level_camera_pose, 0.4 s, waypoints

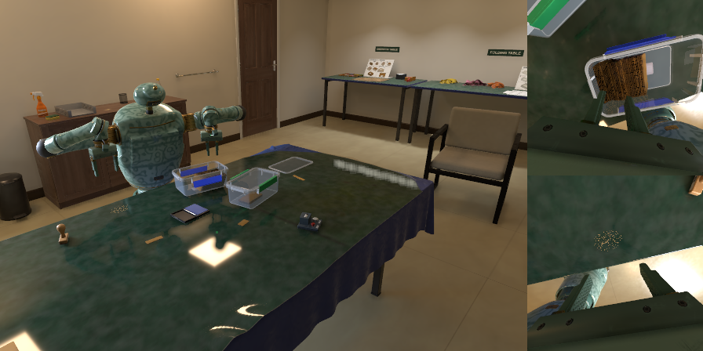R -737 607 1573, -1 100 -1, -70 -1 -72, 84. L -280 617 1844, 0 100 -1, -99 -1 -14, 34. Base. Camera 800, -1 38 93, 100 1 0
R316652643499600499430499428084 L430654711500600499401499486034 B500500500

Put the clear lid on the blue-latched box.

L463659736500600499401500514034
